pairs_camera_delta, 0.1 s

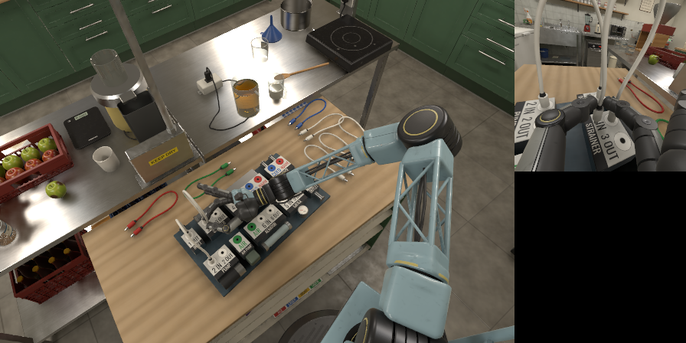R -160 169 1075, -90 43 7, -35 -81 46, 8, tips 0 -17 175, 30 124 157, 0 14 178, -30 125 157. Base. Camera 1087, -7 -55 -83

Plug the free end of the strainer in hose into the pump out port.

position x=+0 y=+0 z=+0 grip=-6 thumb thumb_x=+0 thumb_y=+1 thumb_z=+0 index index_x=+0 index_y=+0 index_z=+0 middle middle_x=+0 middle_y=-4 middle_z=+0 ring ring_x=+0 ring_y=+0 ring_z=+0
